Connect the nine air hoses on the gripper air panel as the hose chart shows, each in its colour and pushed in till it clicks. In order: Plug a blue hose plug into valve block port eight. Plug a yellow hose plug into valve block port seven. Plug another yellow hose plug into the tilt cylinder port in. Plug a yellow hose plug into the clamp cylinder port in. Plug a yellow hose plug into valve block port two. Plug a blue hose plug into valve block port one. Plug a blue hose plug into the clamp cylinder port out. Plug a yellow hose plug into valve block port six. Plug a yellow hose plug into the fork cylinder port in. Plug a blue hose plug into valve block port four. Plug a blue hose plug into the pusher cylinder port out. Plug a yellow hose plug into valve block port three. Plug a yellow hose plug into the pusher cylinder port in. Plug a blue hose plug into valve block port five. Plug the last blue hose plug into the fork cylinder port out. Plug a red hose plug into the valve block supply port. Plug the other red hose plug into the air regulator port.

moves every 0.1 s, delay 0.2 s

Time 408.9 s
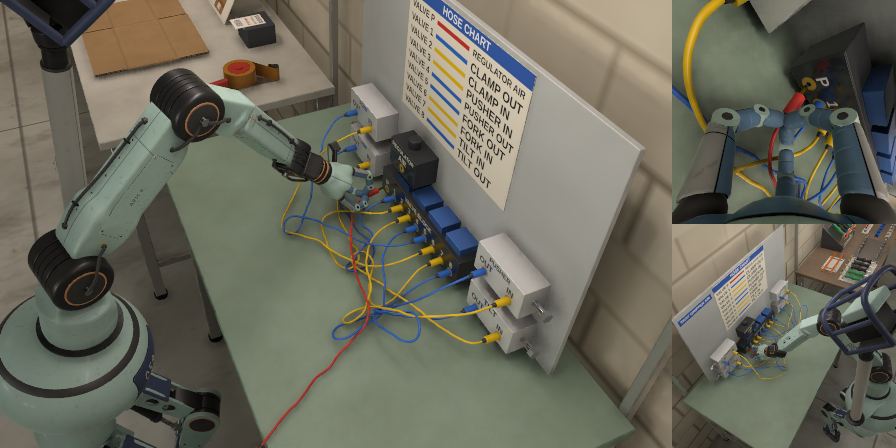C544 R516764556569568524561463429001t500493634i507504630m493507634e432659498

R501499507500509500500
R501499507500509500500
R502500504500506500500
R503502500m506493494
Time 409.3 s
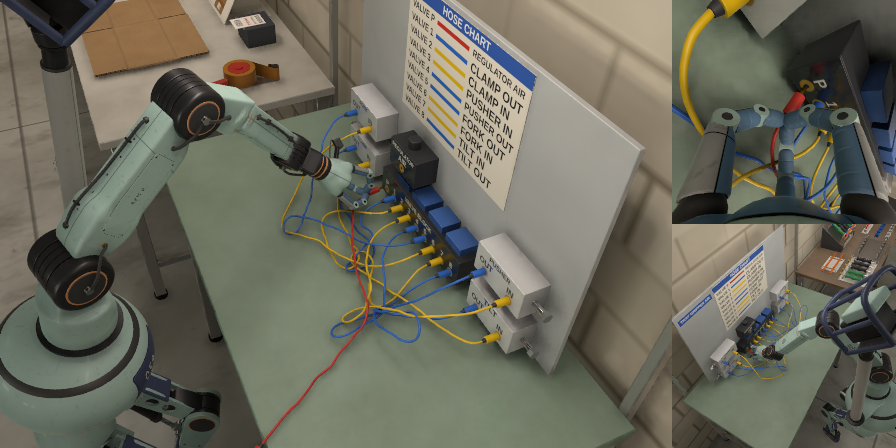C544 R517764558571568517553464423001t500492634i507504631m493507634e431660500

R503503499
R503503499
R504504499
R504503498
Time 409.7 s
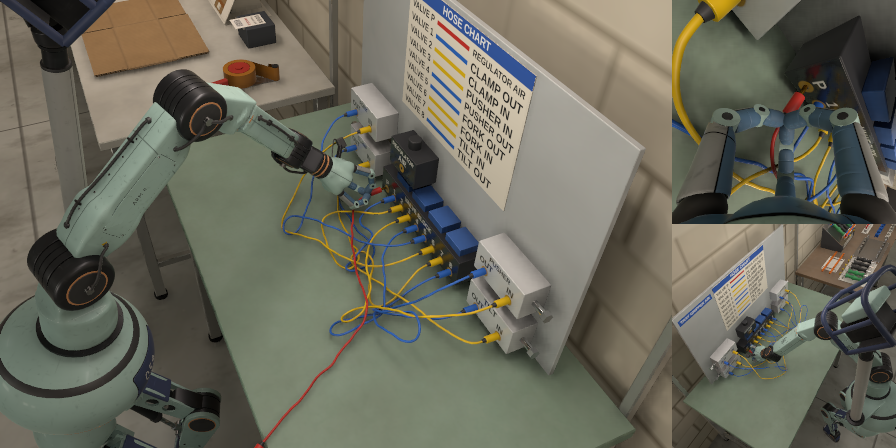C544 R518764558572568515550464421001t500492634i507504631m493507634e432662502

R504501499
R503500500
R503498502
R504497502i496498498m507492493
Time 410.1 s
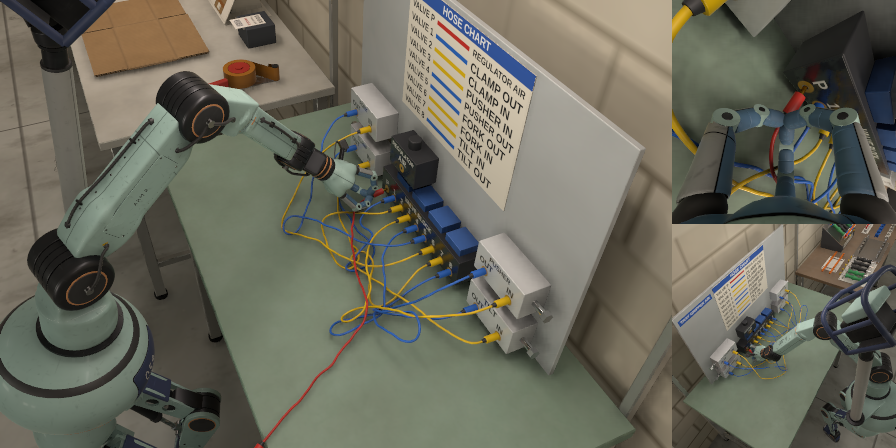C544 R519765558572568515550464421001t500492634i507504631m493507634e433663502

Rt500507495i496497497m508492492
Rt500508495i495497497
hold
hold
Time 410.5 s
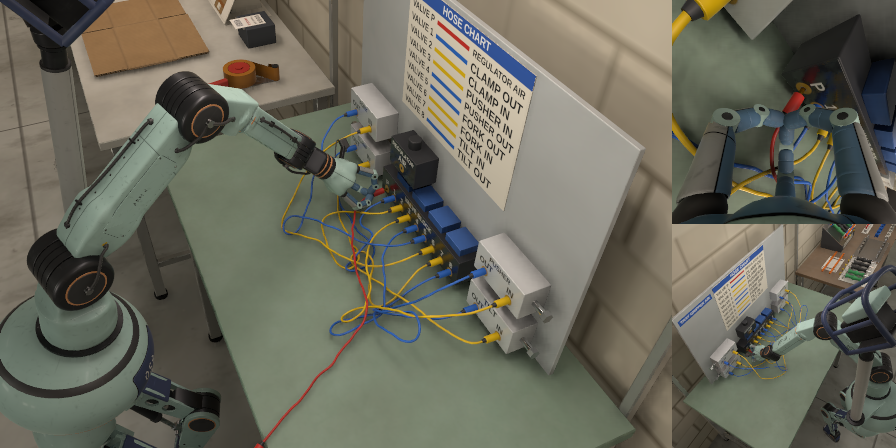C544 R520765558572568515550464421001t500492634i507504631m493507634e433663502

R505498502500500499500t500509494i494496496m510491491
R508496503t500510493i493495494m512490489
R509496504500500499500i492495494
R509498503
R510499504
